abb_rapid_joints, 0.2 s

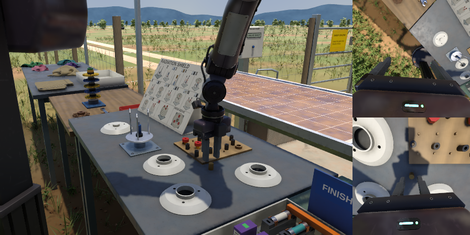R joints 73 86 -122 107 -43 -14 51, 279 -422 48, 0 0 -100, 82 -58 0, 34. L joints -25 136 32 104 -76 39 132, 460 316 444, 0 0 -100, 0 -100 0, 110. Torso joints 909. Base. Camera -511 -593 440, 89 32 -32, 34 -94 0
T_ROB_R: MoveAbsJ [73.2,85.8,-122.0,107.5,-42.8,-14.4,51.1], vmax, fine, tool0;
T_ROB_R: g_MoveTo 33.5;
T_ROB_L: MoveAbsJ [-25.5,136.2,32.1,104.2,-75.7,38.6,132.4], vmax, fine, tool0;
T_ROB_L: g_MoveTo 110.0;
Set_torso [908.9];
Set_base [0.0,0.0,0.0];

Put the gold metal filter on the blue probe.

T_ROB_R: MoveAbsJ [71.7,83.9,-122.6,105.6,-40.5,-14.0,51.1], vmax, fine, tool0;
T_ROB_L: MoveAbsJ [-25.5,136.2,32.1,104.1,-75.7,38.6,132.4], vmax, fine, tool0;
